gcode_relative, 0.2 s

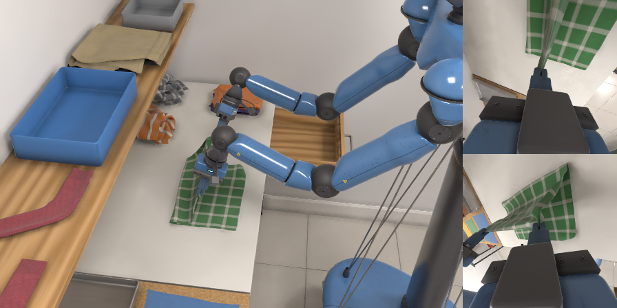R 690 -175 910, 28 46 -84, -11 -85 -51, 2. L 701 109 909, 32 0 -95, -95 1 -32, 2. Base. Camera 459 1408 2083, 9 -78 -62, -99 -13 2

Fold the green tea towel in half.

T1 G91 G1 X-21.2 Y-3.2 Z-18.3 A0.5 B0.8 C4.0 S0.0
T2 G91 G1 X-18.4 Y-0.3 Z-18.9 A-0.1 B3.8 C-0.1 S0.0
